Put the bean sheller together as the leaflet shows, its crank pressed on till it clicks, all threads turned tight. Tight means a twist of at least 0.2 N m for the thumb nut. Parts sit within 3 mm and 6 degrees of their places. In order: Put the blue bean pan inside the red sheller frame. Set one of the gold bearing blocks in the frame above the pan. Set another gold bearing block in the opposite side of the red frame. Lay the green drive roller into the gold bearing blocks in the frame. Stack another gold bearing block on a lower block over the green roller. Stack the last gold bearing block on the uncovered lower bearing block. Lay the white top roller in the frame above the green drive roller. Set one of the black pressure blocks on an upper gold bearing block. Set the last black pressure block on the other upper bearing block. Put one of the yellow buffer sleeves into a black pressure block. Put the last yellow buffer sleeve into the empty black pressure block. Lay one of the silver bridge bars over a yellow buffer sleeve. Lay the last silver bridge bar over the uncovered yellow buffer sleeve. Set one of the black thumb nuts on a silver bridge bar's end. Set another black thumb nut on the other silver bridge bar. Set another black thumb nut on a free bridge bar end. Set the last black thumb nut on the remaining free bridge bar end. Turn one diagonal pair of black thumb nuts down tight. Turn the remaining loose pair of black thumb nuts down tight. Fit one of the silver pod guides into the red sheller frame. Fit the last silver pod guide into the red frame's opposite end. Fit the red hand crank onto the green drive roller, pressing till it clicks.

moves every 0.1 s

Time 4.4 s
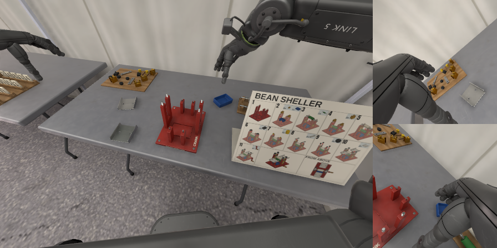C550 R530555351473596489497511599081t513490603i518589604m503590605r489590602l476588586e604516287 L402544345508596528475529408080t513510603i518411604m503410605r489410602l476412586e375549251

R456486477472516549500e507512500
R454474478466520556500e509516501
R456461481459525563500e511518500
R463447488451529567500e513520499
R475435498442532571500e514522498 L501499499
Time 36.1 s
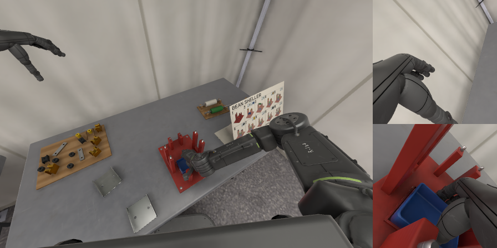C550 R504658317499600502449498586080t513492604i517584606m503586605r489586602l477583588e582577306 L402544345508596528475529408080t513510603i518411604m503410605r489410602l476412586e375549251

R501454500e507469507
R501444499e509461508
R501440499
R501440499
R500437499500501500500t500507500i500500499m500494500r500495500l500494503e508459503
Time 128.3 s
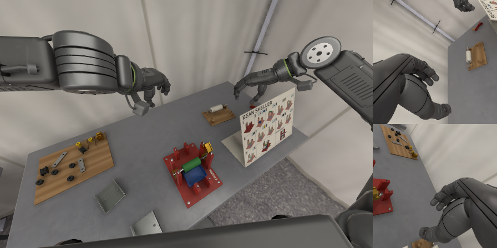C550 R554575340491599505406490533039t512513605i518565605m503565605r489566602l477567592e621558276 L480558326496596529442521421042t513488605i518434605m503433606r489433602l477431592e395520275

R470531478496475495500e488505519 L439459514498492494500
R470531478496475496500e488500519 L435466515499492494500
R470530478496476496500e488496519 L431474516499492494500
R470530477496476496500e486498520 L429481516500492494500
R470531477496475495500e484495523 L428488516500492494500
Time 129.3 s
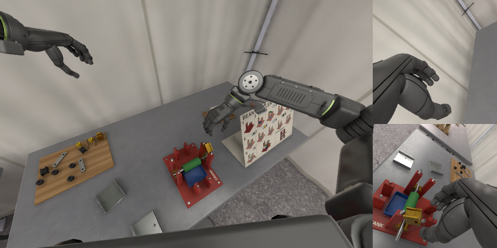C550 R532599324505600492405502469039t512513605i518565605m503565605r489566602l477567592e609557293 L429543339505596527464527411042t513488605i518434605m503433606r489433602l477431592e377536250

R480521484498483497500 L427499517500492495500
L431499516500492495500
L451499510
L473499505500496498500
hold
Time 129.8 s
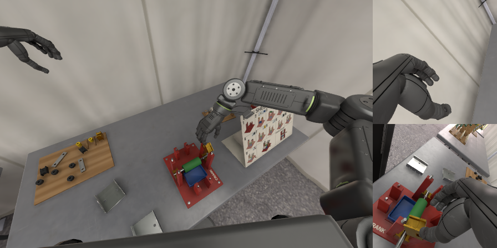C550 R526605319510599491412504452039t512513605i518565605m503565605r489566602l477567592e604555298 L403543346510596527475529408042t513488604i518434605m503433606r489433602l477431592e376539247

hold
hold
hold
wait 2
R501500500 L503499499
L504499499
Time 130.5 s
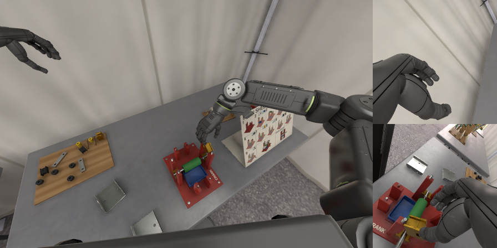C550 R526605319510599491412504452039t512513605i518565605m503565605r489566602l477567592e604555298 L402543346509596527475528407042t513488604i518434605m503433606r489433602l477431592e375539247

hold
L502499499
hold
hold
R502516499499500500500
R502532499498499500500
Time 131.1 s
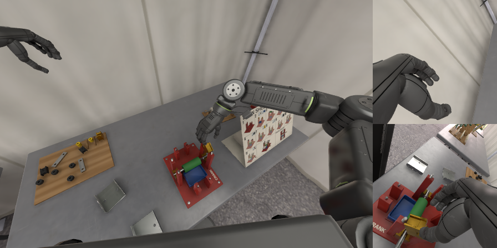C550 R526608319510599490412504452039t512513605i518565605m503565605r489566602l477567592e604556298 L403543346509596527475528407042t513488604i518434605m503433606r489433602l477431592e375539247

R502542499497499500500
R501542498
R501534499e496513501
R501525498
R501514499
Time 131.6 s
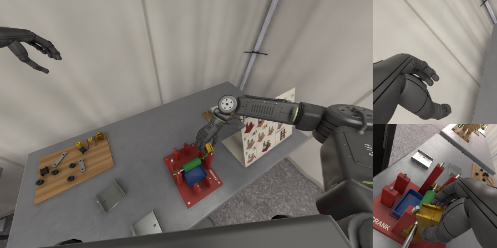C550 R526622319510599488413503451039t512513605i518565605m503565605r489566602l477567592e602563299 L403543346509596527475528407042t513488604i518434605m503433606r489433602l477431592e375539247

hold
hold
R501500499t500504500i500497500m500497500r500497500l500498500
Rt500509500i500491500m500492500r500492500l500492500
Rt500513500i500488500m500488500r500488500l500488500
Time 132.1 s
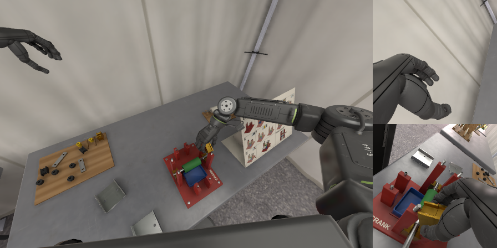C550 R526623319510599488413503451029t512518605i518560606m503560605r489561602l476563592e602563299 L403543346509596527475528407042t513488604i518434605m503433606r489433602l477431592e375539247

Rt500502500i500498500m500499500r500494500l500493500
Rt501507498i500497499m501499499r500494500l500494500
Rt502514496i500494498m501498499r501498500
R501499499t502519495i500491498m500495499r501497499
R501495499t501516495m500496499r501496499
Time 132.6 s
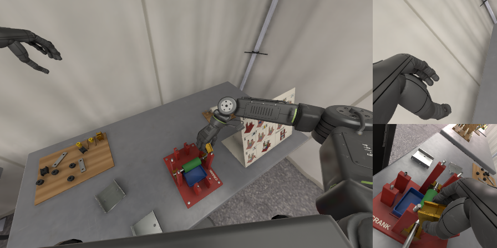C550 R527623319510599488413503451021t513524604i518557605m503557605r490556602l476555592e602563299 L403543346509596527475528407042t513488605i518434605m503433606r489433602l477431592e375539247

R501488499t501516495i499489497m500495498l501499500
R501478499
R500468499
R500460499l500499500
R500457499e502478501
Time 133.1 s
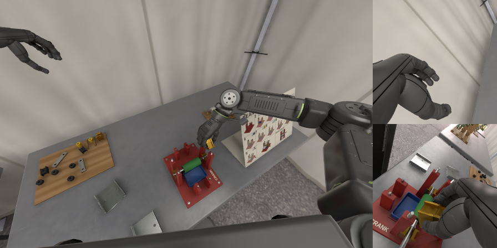C550 R526613319510599488413503451021t513524604i517557605m503557605r490555602l477553592e603560298 L403543346509596527475528407042t513488604i518434605m503433606r489433602l477431592e375539247

R501467499e503480500
R501480499
hold
hold
hold
Rt499516495m500496499
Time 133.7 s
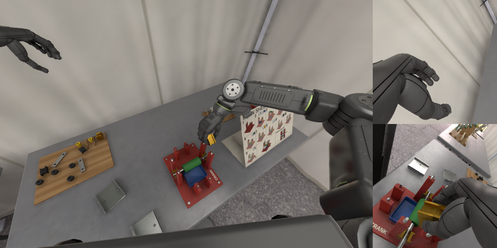C550 R526606319510599488413503451021t514524604i517557605m503556605r490555602l477553592e603555298 L403543346509596527475528407042t513488604i518434605m503433606r489433602l477431592e375539247

R501500498504500502500
R501501498510499506500
R502502497516498510500
R503502496519498512500
R504503495520498513500
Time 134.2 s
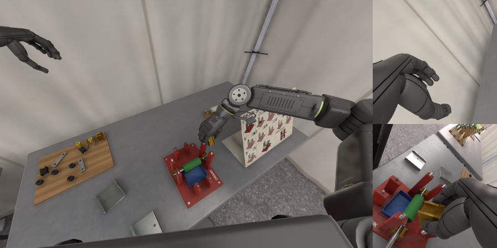C550 R527607319500600505413502450021t513523604i517557605m503557605r490555602l477553592e608556294 L403543346509596527475528407042t513488604i518434605m503433606r489433602l477431592e375539247

R504503496521498513500
R503504496521497513500
R503504496521497513500
R503505496521497513500
R503505496521497513500
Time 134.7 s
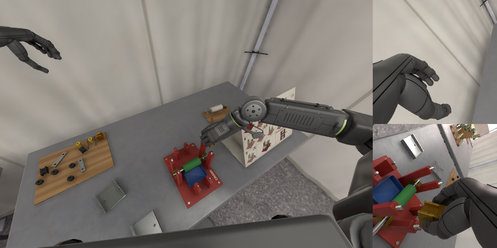C550 R527609319482593532415502448021t513523604i517557605m503557605r490555602l477553592e617558284 L403543346509596527475528407042t513488604i518434605m503433606r489433602l477431592e375539247

R503506496521497513500
R503507496521498513500
R503508496521498513500
R503509496521498513500
R502515497519498512500e508504482
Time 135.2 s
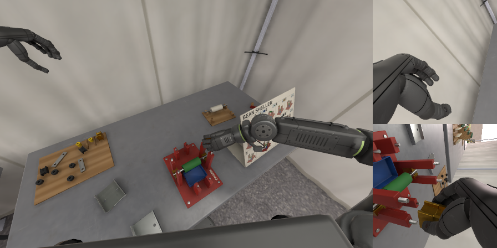C550 R527612319467577554416502446021t513523604i517557605m503556605r490555602l477553592e623561273 L403543346509596527475528407042t513488605i518434605m503433606r489433602l477431592e375539247

R502524497515498509500
R502526498510499506500
R502519498
hold
Rt498516495r500496499
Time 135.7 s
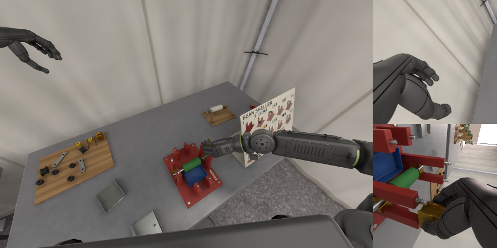C550 R527620319460566564417503445021t513523604i517557605m503556605r490555602l477553592e624563270 L403543346509596527475528407042t513488605i518434605m503433606r489433602l477431592e375539247

hold
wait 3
R499499499
hold
hold
R500498499
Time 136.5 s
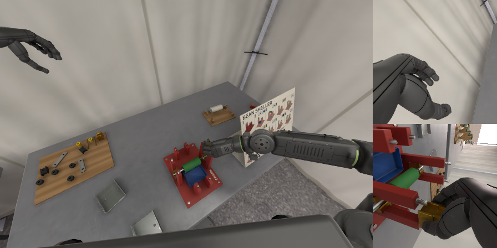C550 R527620319460566564417503445021t513523604i517557605m503556605r489555602l477553592e624563271 L403543346509596527475528407042t513488604i518434605m503433606r489433602l477431592e375539247

hold
hold
R500499499500499499500
R499499499500499498500
hold
R499499499500500498500
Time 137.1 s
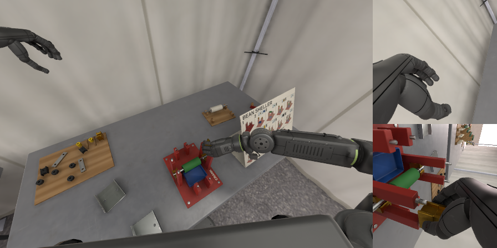C550 R527620319461567563417504444021t513523604i517557605m503556605r489555602l477553592e623563271 L403543346509596527475528407042t513488604i518434605m503433606r489433602l477431592e375539247

R500503499
R500508499
R501514499
R501518499
R501523498t497515495i501490497
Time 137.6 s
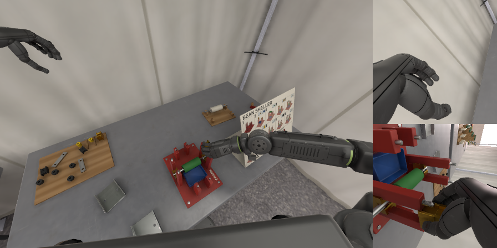C550 R527623319461567563417505444020t512523604i517557605m503556605r489555602l477553592e623565272 L403543346509596527475528407042t513488605i518434605m503433606r489433602l477431592e375539247

R500528499501500501500
R499525499505500504500
R500516498511500507500
R501508497516500509500t500517495i499492498
R501505497519500510500
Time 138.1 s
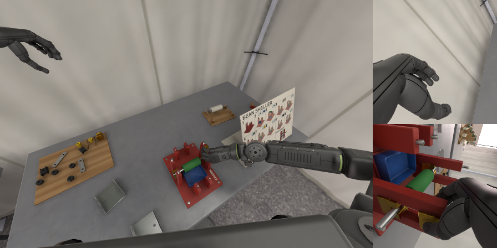C550 R527631318457559569417504445021t511522604i519556605m503556605r489555602l477553592e622570271 L403543346509596527475528407042t513488604i518434605m503433606r489433602l477431592e375539247

R500504497520500511500
R499503498521500512500
R498503498521500512500e487564438
R499505498521500512500e472577423
R503514499517501509500e458579420
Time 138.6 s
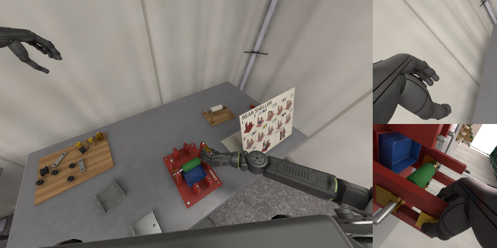C550 R525632318449530580417506445021t513520605i518554605m503554604r490552602l477553592e619590252 L403543346509596527475528407042t513488605i518434605m503433606r489433602l477431592e374539247

R504523499511502505500i499495499e448571429
R504527499m501499500r500499500e450554447
R502524498t499519494i500493498e458538465
R502516498e473522480
R501508498t499517495r500498500
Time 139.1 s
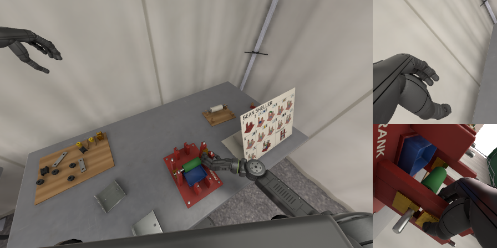C550 R527640319449520584415507447021t512523604i518556605m504556605r490552602l477553592e603611231 L403543346510596527475528407042t513488604i518434605m503433606r489433602l477431592e376539248

hold
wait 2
Rt500514496
Rt500506498i500497499m500499499r500499500
Rt500499500i500501500m500501500r500501500
Rl500501500
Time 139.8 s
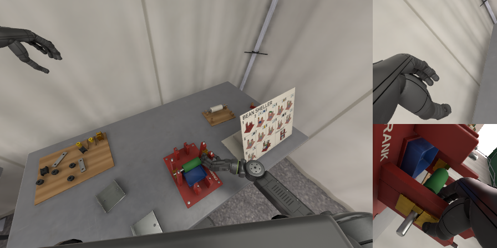C550 R527641319449520584415507447023t512521604i519557605m504557605r489552602l477553592e601612231 L403543346509596527475528407042t513488604i518434605m503433606r489433602l477431592e375539248

Rt499498500i500502500m500502500r500503500l500503500
R500500499i500502500m500503500r500503500l500504500
Rt500495500i500504500m500505500r500506500l500506500
Ri499504500m500505500r500510500l500510500
Rt501496500m499503500r500508500
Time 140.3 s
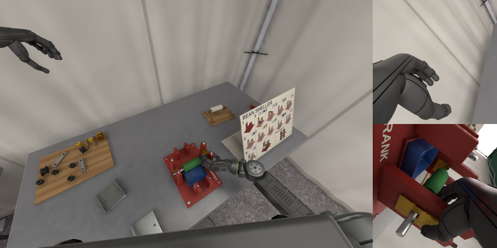C550 R527641319449520584415507447033t512517604i518562605m504562605r489561603l477562592e601612231 L403543346509596527475528407042t513488604i518434605m503433606r489433602l477431592e375539248

Ri499502500
R501498499 L500500499500501501500t500499500i500501500m500502500r500501500
R502485497 L495513502500505503500t500495500i500502500l500501500
R504467494 L487530506500511507500t500499500i500501500l500499500
R505452492 L480545509500516510500t500499500l500501500
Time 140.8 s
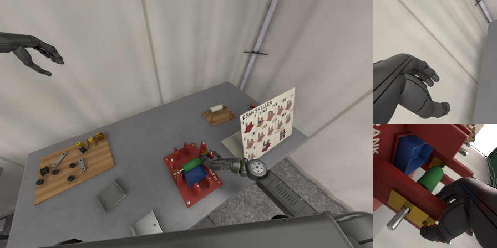C550 R527635318450521584415508447035t512515604i518563605m503563605r489564602l477565592e603610231 L400548348507596526468527409038t513486605i518435605m503435605r489434602l477431592e375540248

R506444490e531471503 L477552510501519512500t500501500
R506442490e532467505 L476554510501520512500e500509506
R506441490 L476555511501520512500
R504440497498503501500 L475555511500519512500
R502439505495506502500 L475556511500519513500
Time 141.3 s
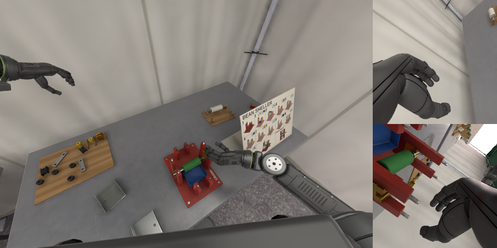C550 R530613315451522584415507448035t512515604i518563605m503563605r489564602l477565592e616597233 L390570352499597526441520422039t513486605i518435605m503435605r489434602l477432592e375544251

R498439518490510503500 L475555511501519513500
R495439528487513504500 L476555511501520513500
R494440535485516504500 L475555511501520513500
R494440539484517504500 L475555510500520513500
R494440540483519505500 L475555510500520513500e513515532
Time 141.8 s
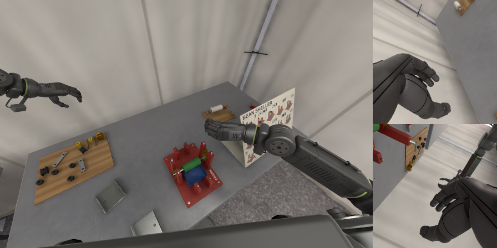C550 R528590327465537586407496464035t512515604i518563605m503563605r489564602l477565592e622587251 L380593357490595528420509441039t513486605i518435605m503435605r489434602l477432592e378549260

R494440541483519505500 L476554509500520513500e517517534
R494440541483519505500 L483541507501515510500e514513528
R494440540483518504500 L490524504
R494439540483518504500
R494439539483518504500e467465573 L500501499500501501500
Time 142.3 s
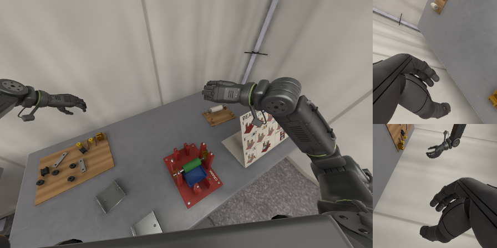C550 R527568344485556581401485492035t512515604i518563605m503563605r489564602l477565592e608591278 L374606360485594531411500455039t513486605i518435605m503435605r489434602l477432592e383555268

R494439539483518504500e474448566 L501499498
R494440540483518504500e479435556
R495440540483518504500e482426545
R496441540483518504500e482423535
R501444536484518505500e483427525
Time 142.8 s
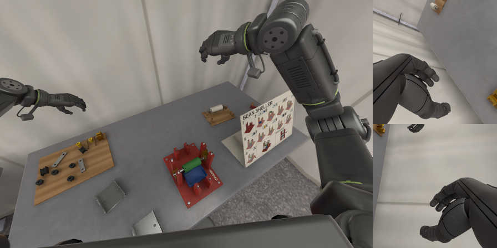C550 R525545360500574567404482520035t512515604i518563605m503563605r489564602l477565592e599565300 L374606359485594530411500455039t513486605i518435605m503435605r489434602l477432592e383554268

R507448533484518506500e485433516 Le501500503
R516454526485518508500e493442505
R525461520486518509500e499450498
R535469512487518510500e510460489
R544476505488519512500e519469482
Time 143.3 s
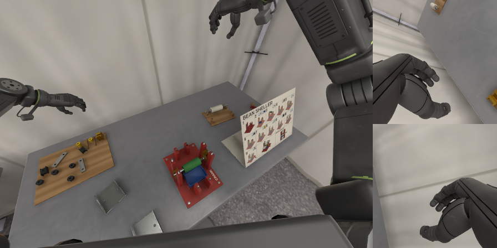C550 R532529368506587549414479547035t512515604i518563605m503563605r489564602l477565592e597542303 L374606359485594530411500455039t513486605i518435605m503435605r489434602l477432592e383554268

R553484498489519513500e530475472
R560490491490519514500e537482465
R565495487491518514500e540489460
R567497484491518515500e538497460
R568498483492518515500 L501499499
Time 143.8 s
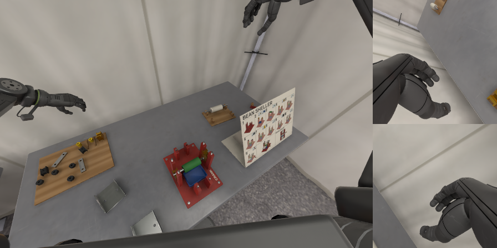C550 R556526365499593537434472570035t512515604i518563605m503563605r489564602l477565592e610535289 L374606359485594530411500455039t513486605i518435605m503435605r489434602l477432592e382554268

R568499482491518515500
R568499482491518515500
R567500482491518514500
R551499486493514511500
R531499491
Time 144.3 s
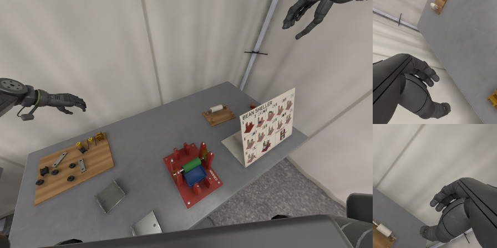C550 R580526358488595528458470586035t512515604i518563605m503563605r489564602l477565592e620539276 L374605360485594530411500455039t513486605i518435605m503435605r489434602l477432592e382554269

hold
hold
hold
hold
hold
hold
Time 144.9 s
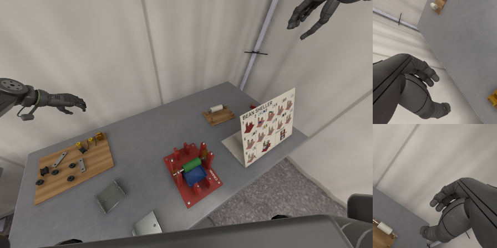C550 R582526358488596527460471587035t512515604i518563605m503563605r489564602l477565592e621539275 L374606360485594530411500455039t513486605i518435605m503435605r489434602l477432592e383554269

R501500498
L499499499
hold
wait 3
R500502498e500501500 L501502498e501502501
R500508498e500507500 L501507498e501508501
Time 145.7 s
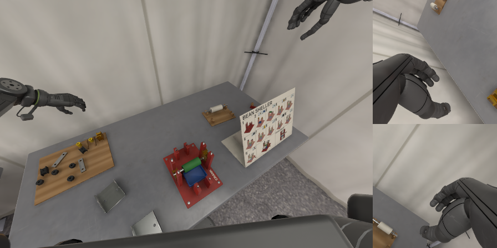C550 R582526357488596527460471587035t512515604i518563605m503563605r489564602l477565592e621539275 L374606360485594530411500455039t513486605i518435605m503435605r489434602l477432592e383554269

R500516498e500514499 L501515498e501515502
R500524499e500523500 L500523499e501523502
R500531499e501528499 L500531499e501528502
R501530499e500529500 L500530500e502530503
R501530499e500530500 L500531499e501531502
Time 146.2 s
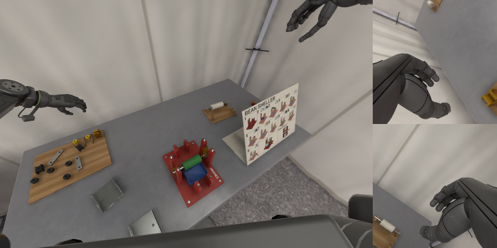C550 R582528357488596527459471587035t512515604i518563605m503563605r489564602l477565592e622540274 L374607360485594530411500455039t513486605i518435605m503435605r489434602l477432592e383555269

R501530498e500530501 L501530499e501531502
R500528499e500529501 L501528498e500529501
R500526499e499527501 L500525499e501527502
R500526499e499527501 L500526499e501528502
R500528499e499529501 L500528499e501530502
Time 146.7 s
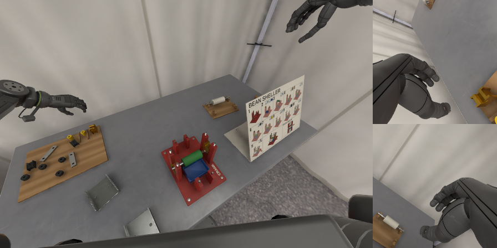C550 R582528358488596527460471587035t512515604i518563605m503563605r489564602l477565592e622540274 L374607360485594531411500455039t513486605i518435605m503435605r489434602l477432592e383555269

R500530499e500531501 L501530499e501531502
R500527499e499528501 L501526499e501528501
R500527498e500528501 L500527499e501528501
R501525498e499527501 L500525499e501527502
R501522498e498526503 L500522498e500526501
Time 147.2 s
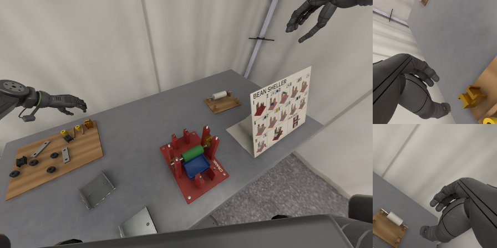C550 R582528357488596527460471587035t512515604i518563605m503563605r489564602l477565592e622540274 L374607360485594531411500455039t513486605i518435605m503435605r489434602l477432592e383555269

R501516499e497520504 L501515499e500520501
R500508499
hold
hold
hold
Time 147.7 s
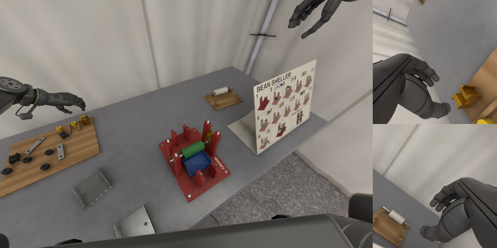C550 R582525357488596527460471587035t512515604i518563605m503563605r489564602l477565592e621538275 L374605360485594530411500455039t513486605i518435605m503435605r489434602l477432592e382553269

L498518499
L496536500500501500500
L496548500
L498547500
L499538499
